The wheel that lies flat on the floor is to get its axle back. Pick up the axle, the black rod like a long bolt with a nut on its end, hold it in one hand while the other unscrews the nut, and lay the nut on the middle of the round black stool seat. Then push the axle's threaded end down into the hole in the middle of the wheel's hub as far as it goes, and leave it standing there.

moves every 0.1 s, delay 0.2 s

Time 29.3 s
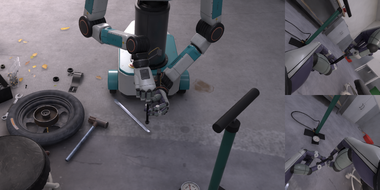C541 R513721502501600500528499404002t515532622i516562622m506536587r491532578l482532570e451687586 L515737503426501432432500574005t515463622i524442622m506442623r492471564l483469557e583688588

Rt501506498i500498500m500500499r500499499l501500500
Rt501513495i501491498m500499496r500499496l501499497
Rt502518493i502484496m500498496l502499496
Rt502515493m500498496r500499496l502499496
Rt502518493i503481494m500498496r500499496l502499496
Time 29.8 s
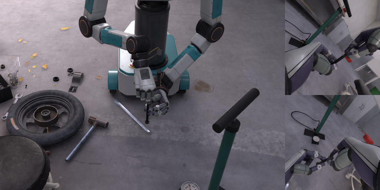C541 R513721502501600500528499404000t515535622i516561622m506534583r492531575l483531567e451687586 L515737503426501432432500574005t515463622i524442622m506442623r492471564l483469557e583688588

Ri503483495m500498496r500499496l501499496
Rm500499496r500499496l501499496
Rm500499496r500499496l501500497 L500500500t501491497i500503499m500504498
Rm500499496r500499496l501500497 Lt500497499i500501500m500501499r500500499
Rm501499496r500499496l500500498 Lt500501500i500499500m500499500r500500501l500500501
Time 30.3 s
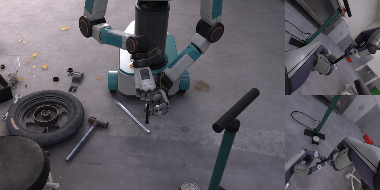C541 R513721502501600500528499404000t515535622i517561622m506532578r492529571l484530561e451687586 L515737503426501432432500574006t515463622i524442622m506442623r492471564l483469557e583688588

Lr499500500l499500500
Rm500500497r500500496l500501499 Li500499500m500499500r500500499l500500499
Lt500501500i500499500m500499500r500500499l501500500
Lt500503500i500497501m500497500l501500500
Rm500501498r500500497l500500499 Lt500507500i500493501m500493500r500500503l500501504
Lt500508500i500491501m500491500l500500505
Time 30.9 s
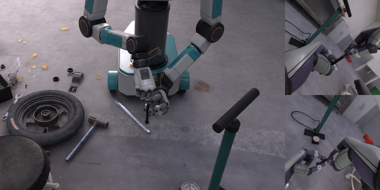C541 R513721502501600500528499404000t515535622i517561622m507532572r492529566l483531558e451687586 L515737503426501432432500574010t515465622i524440622m506440623r492471564l483469556e583688588

Li500492500r499499509l500500506
Li500496500l500500506
Lr499499504l500499508
Li500500499r500498505l500498507
Lr500499503l500499502
